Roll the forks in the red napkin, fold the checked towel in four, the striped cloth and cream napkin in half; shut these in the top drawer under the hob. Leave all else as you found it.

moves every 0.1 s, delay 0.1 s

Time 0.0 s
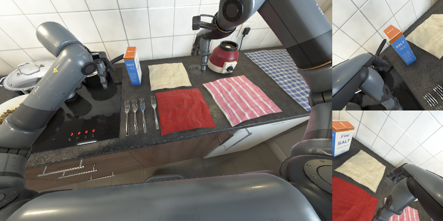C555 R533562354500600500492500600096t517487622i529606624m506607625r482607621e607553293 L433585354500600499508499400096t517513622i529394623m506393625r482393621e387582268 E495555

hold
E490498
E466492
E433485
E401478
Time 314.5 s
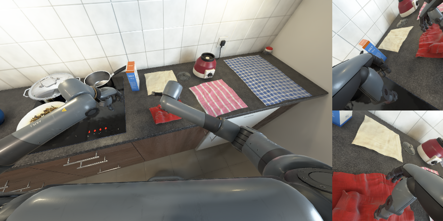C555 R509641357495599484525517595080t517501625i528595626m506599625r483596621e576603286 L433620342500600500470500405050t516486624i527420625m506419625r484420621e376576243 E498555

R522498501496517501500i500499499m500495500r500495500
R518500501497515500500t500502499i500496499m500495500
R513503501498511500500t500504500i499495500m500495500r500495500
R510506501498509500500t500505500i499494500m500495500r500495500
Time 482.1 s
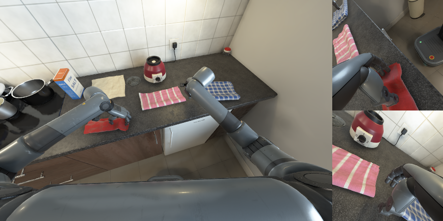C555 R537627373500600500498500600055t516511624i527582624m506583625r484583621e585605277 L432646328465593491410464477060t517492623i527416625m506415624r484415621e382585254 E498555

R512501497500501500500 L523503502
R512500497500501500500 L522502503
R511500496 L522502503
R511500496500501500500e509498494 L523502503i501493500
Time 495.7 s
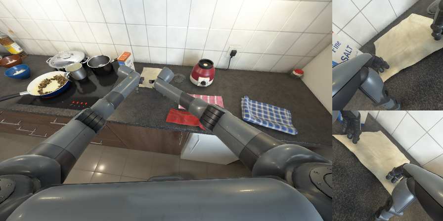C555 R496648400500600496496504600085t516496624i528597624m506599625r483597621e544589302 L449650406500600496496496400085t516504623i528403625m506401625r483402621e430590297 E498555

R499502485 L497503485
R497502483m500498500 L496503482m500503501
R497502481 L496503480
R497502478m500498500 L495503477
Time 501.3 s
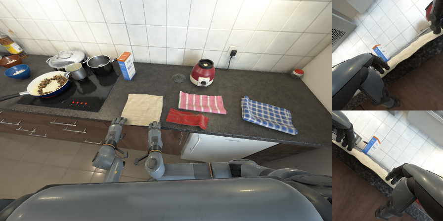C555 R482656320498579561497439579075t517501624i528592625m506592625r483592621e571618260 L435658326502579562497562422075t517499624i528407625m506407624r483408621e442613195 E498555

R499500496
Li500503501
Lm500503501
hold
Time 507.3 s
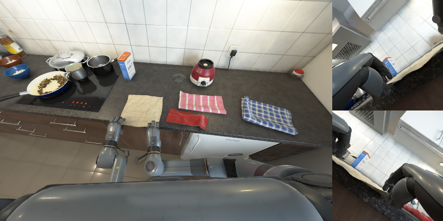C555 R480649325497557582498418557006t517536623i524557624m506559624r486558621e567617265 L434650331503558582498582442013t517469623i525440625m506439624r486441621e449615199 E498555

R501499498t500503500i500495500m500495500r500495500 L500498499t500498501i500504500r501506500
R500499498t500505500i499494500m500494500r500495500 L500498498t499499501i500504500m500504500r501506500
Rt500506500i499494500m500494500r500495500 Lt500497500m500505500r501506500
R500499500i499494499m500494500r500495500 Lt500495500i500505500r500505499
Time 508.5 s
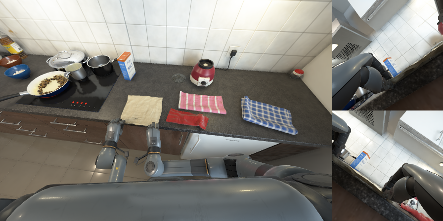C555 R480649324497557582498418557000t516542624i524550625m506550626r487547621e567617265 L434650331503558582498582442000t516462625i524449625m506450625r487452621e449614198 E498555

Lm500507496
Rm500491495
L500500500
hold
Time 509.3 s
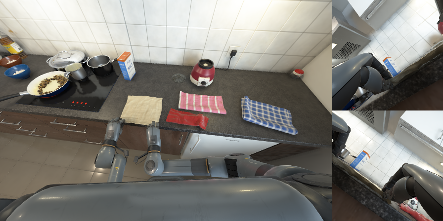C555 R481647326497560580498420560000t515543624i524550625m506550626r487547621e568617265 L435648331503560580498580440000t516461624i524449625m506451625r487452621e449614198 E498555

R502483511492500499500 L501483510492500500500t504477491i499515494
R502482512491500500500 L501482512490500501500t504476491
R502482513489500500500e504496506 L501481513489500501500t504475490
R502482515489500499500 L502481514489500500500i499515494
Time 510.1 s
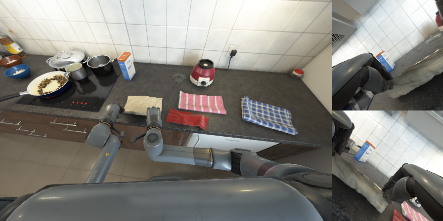C555 R482632337498582557497443582000t515544623i524550625m506550626r487547621e571615269 L436633343503582557497557418000t516461624i524449625m506450625r487452621e423615206 E498555

R503485520487500499500e493495513 L503485520487500500500
R503488522487500499500e491494515 L503488522487500500500
R502491523488500499500e490494514 L502491523488500501500e485499546
R502494524488500499500e489494514 L501493524488500501500
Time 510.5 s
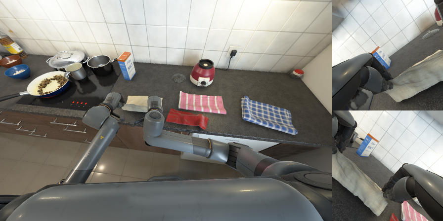C555 R483626345499592540497460592000t515544623i524550625m506550626r487547621e568613274 L437627351502591541497541409000t515461624i524449625m506450625r487452621e409614225 E498555

R502495524488500500500e488493515 L501495524487500501500
R501498524488500500500e488492515 L501498524487500501500
R502502524488500499500e487491515 L502502524487500500500
R502505524488500499500e487491515 L502504524488500500500
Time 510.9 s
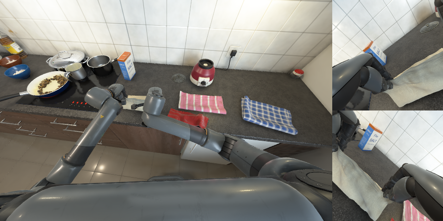C555 R484625355499597522496478597000t515544623i524550625m506551626r487547621e563610281 L438626361501598522496522403000t515460624i524449625m506450625r487452621e406612245 E498555

R502507524487500500500e487490515 L501506524488500501500
R501510522488500500500e488489515 L501510523488500501500
R501514521489500499500e492486517 L501514522489500500500
R501519520489500499500e495484519 L501518520489500500500
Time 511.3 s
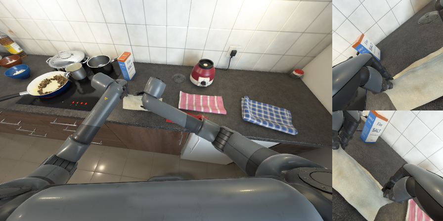C555 R484629365500600503496497600000t515544623i524550625m506551626r487547621e558605287 L439630371500600504496504400000t515460624i524449625m506449626r487452621e407608262 E498555

R502520519490500500500e496483518 L501519518490500501500
R502513511494500500500e498489511 L500512511494500501500
R501504503e500496504 L500504503
hold
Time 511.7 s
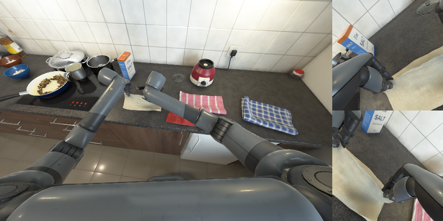C555 R484635370500600491496509600000t515545623i524551625m506551626r487547621e556599293 L439637376499600491496491400000t515460624i524449625m506449626r487452621e411604272 E498555

hold
hold
R501501501
R501502502
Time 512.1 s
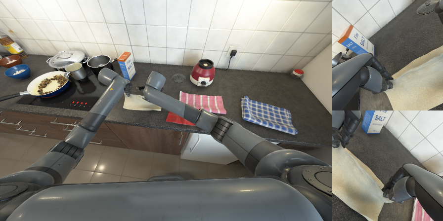C555 R484635371500600492496508600000t515545623i524551625m506551626r487547621e556599294 L439637376499600492496492400000t515460624i524449625m506449626r487452621e411605273 E498555

R501502501
hold
hold
R501508509496500500500e496493507 L501508508496500500500
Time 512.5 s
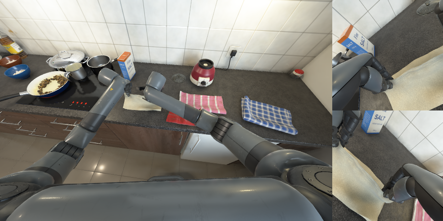C555 R485636371500600492496508600000t515545623i524551625m506551626r487547621e556599294 L439637376499600492496492400000t515460624i524449625m506449626r487452621e411605272 E498555

R503517518493500499500e493484514 L502517517493500500500
R503519520492500499500e490483514 L502518518492500500500
R503516517492501500500e488487510 L501516514493500500500
R502512510495500500500 L501512509495500500500
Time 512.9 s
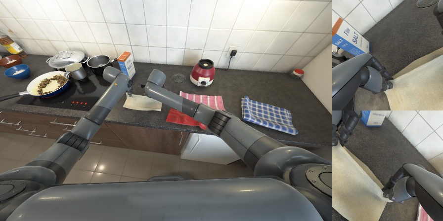C555 R485642377501598482497518598000t515545623i524551625m506551626r487547621e553594298 L440643381500598482496482402000t515460624i524450625m506449626r487452621e415602279 E498555

R502509505498500500500 L501509505
R502507503 L501507503499500500500
R502506503499500500500 L501505503
R501504502 L500503502
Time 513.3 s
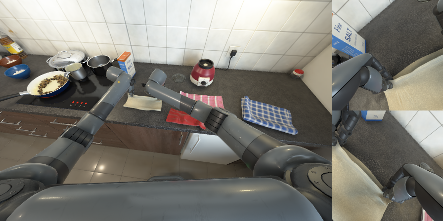C555 R486646380501598478497522598000t515545623i524551625m506551626r487547621e550592300 L440647384500598478496478403000t515460624i524450625m506449626r487452621e418600284 E498555

hold
hold
hold
R500500501502500500500t504518492i499487494m500492495r500501500 L499500501501500500500t504479492i499513495m500507496r500499500
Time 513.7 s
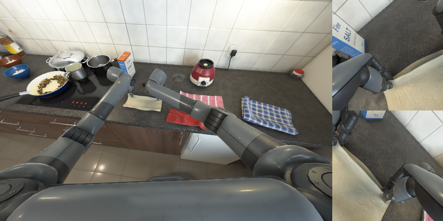C555 R486646380501597477497523597000t515545623i524551625m506551626r487547621e549592300 L440648384500598478496478403000t515460624i524450625m506449626r487452621e419599284 E498555

R501500503503500500500t503510497i499492497m500495497r500502500 L499500503503500500500t503487495i499507497m500504497r500498500
R501500504503500500500t502495500i500504500m500504498r499508500 L499500503503500500500t502501499i500495500m500495499r499492500
R500500504503500501500t502496501i500501500m500501499r500505500 L499500502503500500500t502499500m500499499r500495500
R500500503504500501500t502489501i501509500m500507498r499508500 L499499501504500500500t503503500i501490500m500494499r499492500
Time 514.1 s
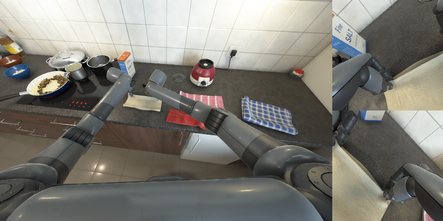C555 R486646381501598481497519598000t516543623i524554626m506553626r487552621e549592300 L440648385500598481496481402000t514462624i524450625m506447625r487448620e418600283 E498555

R500500503504500500500t501494501i500502499m500503499r500502500 L500499502504500500500t503499500i501490501m500498500r500498500
R500499503503500500500t501491500i501507498m500507499r499507500 L500500502503500500500t502505499i501490498m500493500r499494500
R500499503503500500500t500498499i500501499m500502500r500502500 L500501502503500500500t500501499i500499499m500499500r500499500
R500500503504500500500t500494499i501506500m500506500r499507500 L500500502504500500500t499506500i500497499m500494500r499494500
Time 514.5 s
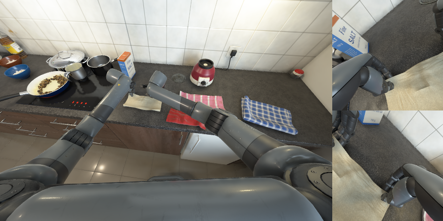C555 R486646383500599486497514599009t517534624i525559624m506559624r486558621e550593300 L440648387499599487496487401007t518464624i525439625m506442625r486442620e418601282 E498555

R500500502504500500500t499498500i500503501m500503501r500504500 L500499502504500500500t499504500i500499500m500497500r500496500
R500500502503500501500t499492500i501508500m500508500r499509500 L500499501503500500500t500509500i501493500m500492500r499491500
R500499502503500501500t500497500i500503500m500503500r500503500 L500500501503500500500t500503500i500498500m500498500r500497501
R500496502503500500500t500493500i501507500m500507500r499507500 L500496502503500500500t500507500i501494500m500494500r499494500
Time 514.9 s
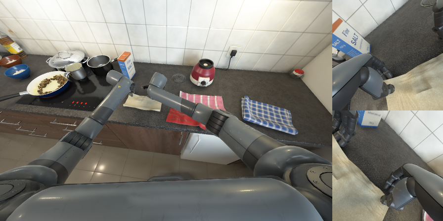C555 R486646384500600492497508600020t517529623i525565624m506565624r486565621e551593299 L440648388499600492496492400018t517470623i525436624m506436624r486435621e417602281 E498555

R499491502t500498500i500502500m500502500r500502500 L500491502t500502500i500498500m500497500r500498500
R500484502502500500500t500493500i501507500m500507500r499507500 L500484502502500500500t500508500i501492500m500492500r499493500
R500478502t500498500i500502500m500502500r500502500 L501478502t500502500i500498500m500498500r500498500
R500474502501500500500t500493500i501506500m500507500r499507500 L501474501501500500500t500507500i501493500m500494500r499493500
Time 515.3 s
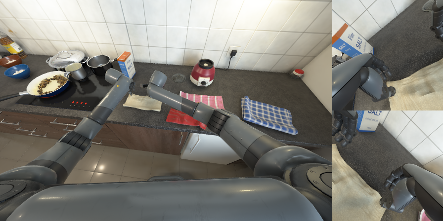C555 R486641385500600495497505600031t517523623i526571625m506571624r485571621e552593299 L439643389499600495496495400029t517476623i526430624m506430625r485430621e417602280 E498555

R500474502501500500500 L501474501501500499500t500506500i501495500m500495500r499494500
R501484501501500500500 L499484501m500495500
R500494500r500501500 Lr500498500
Ri500501500 L500500500
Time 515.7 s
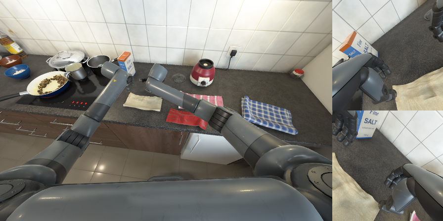C555 R486633386500600497497503600041t517518623i526575625m506576624r485576621e553591301 L439634389500600496496496400041t517482623i526425624m506425625r485424621e415600282 E498555

hold
hold
hold
R500500499
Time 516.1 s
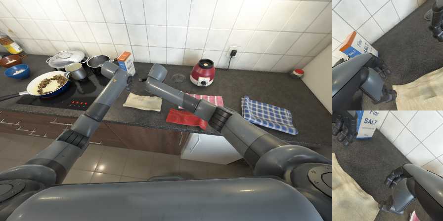C555 R486633386500600496497504600042t517518623i526576625m506576624r485576621e553591301 L440634389500600496496496400041t517482623i526425624m506424625r485424621e415600281 E498555

R499499498
hold
hold
R516491491501500500500t500498500i500502500m500502500r500502500e521504496 L495490481503501500500i500499500m500499500
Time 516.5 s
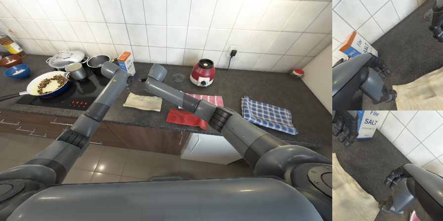C555 R486633386500600496497504600042t517518623i526576625m506576624r485576621e553591301 L440634389500600496496496400041t517482623i526425624m506424625r485424621e415600281 E498555

R532481481503500500500t500497500i500503500m500503500r500503500e540508491 L491481461505502500500t500501500r500499500
R539477476503500500500t500495500i500504500m500504500r500504500 L490478453506502500500
R539477476503500500500t500497500i500502500m500502500r500502500 L490477455506502500500i500499500m500499500
R538479479502501500500t500496500i500504500m500504500r500504500 L489480460505503500500
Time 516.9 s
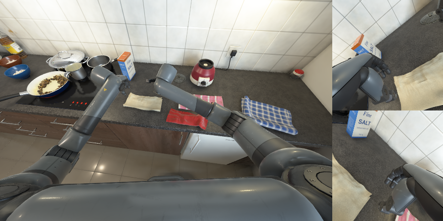C555 R499625378500600501496499600049t516514623i526579625m506580625r485579621e566594297 L436627375500600504494504400043t517483623i526424624m506423625r485423621e408605269 E498555

R536481482502501500500t500498500i500502500m500502500r500502500 L489483464505503500500t500501500r500499500
R536481484502500500500t500495500i500505500m500505500r500505500 L489484466505503499500
R536481483502500500500t500498500i500502500m500502500r500502500 L490484467505503499500
R535481482502500500500t500495500i500505500m500504500r500505500 L490485470507505499500
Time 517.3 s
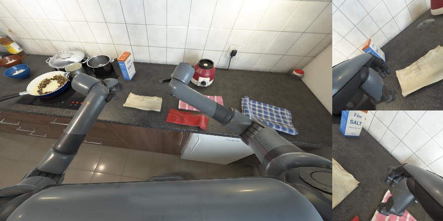C555 R514616370499600505497495600056t516510623i527583625m506583625r484583621e582596289 L431619359502599513490513401044t517484623i526423624m506423625r485422621e401607252 E498555

R534481483502500500500t500498500i500502500m500502500r500502500e530495483 L488486473508508498500
R533482485502500499500t500495500i500504500m500504500r500504500 L484487476509510498500
R532483487503500499500t501498500i500501500m500502500r500501500 L481489478509510498500
R532483487503500500500t501495500i500504500m500504500r500504500 L478490481509510497500
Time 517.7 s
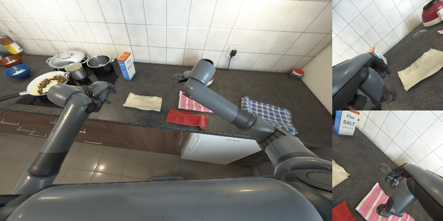C555 R529608363500600509497491600064t516507623i527587625m506587624r484587621e594595281 L425613348506597525478526406044t517484623i526423624m506423625r485422621e396606235 E498555

R532483487502500500500t500498500i500502500m500502500r500502500 L477490483509509497500
R531484488502500500500t500496500i500505500m500505500r500505500 L476491485509509498500
R528486490502501500500t500497500 L477492488508509498500
R517492494 L485495494505506498500
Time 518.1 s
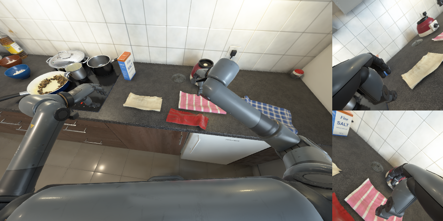C555 R543601358499599513497487599072t517503623i528591625m506591625r483591621e605593272 L416608341514592537466539414044t517484623i526423624m506423625r485422621e393601221 E498555

R506497498
R500500501500500500500 L500501501500500500500
hold
hold
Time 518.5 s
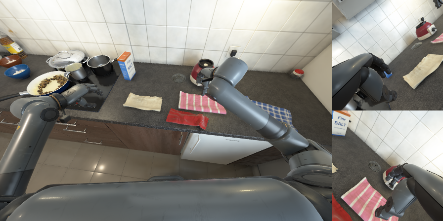C555 R545599356499599514497486599075t517501623i528592625m506593624r483592621e608592268 L413607340517591539464543417044t517484623i526423624m506423625r485422621e392599217 E498555

hold
hold
R500500500
L500500500
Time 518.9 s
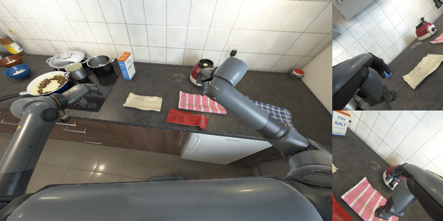C555 R545599356500599514497486599075t517501623i528592625m506593624r483592621e607592268 L413607340517591539464542417044t517484623i526423624m506423625r485422621e392599217 E498555

hold
hold
hold
B500500503
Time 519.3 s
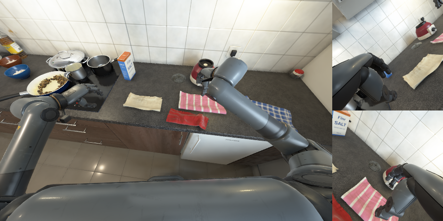C555 R545599356499599514497486599075t517501623i528592625m506593624r483592621e607592268 L413607340517591539464542417044t517484623i526423624m506423625r485422621e392599217 E498555

B500500510
B500500518
B500500526
L498500499 B500500533
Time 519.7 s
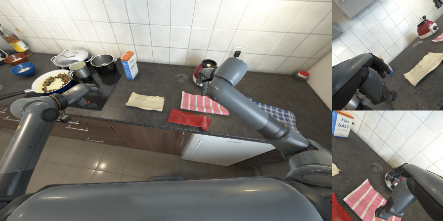C555 R545600356499599514497486599075t517501623i528592625m506593624r483592621e608592267 L413607340517591539464542417044t517484623i526423624m506423625r485422621e392599218 E498555

R499500500 B500500539
R499500500 B500500545
R499500500 B500500550
B500500556
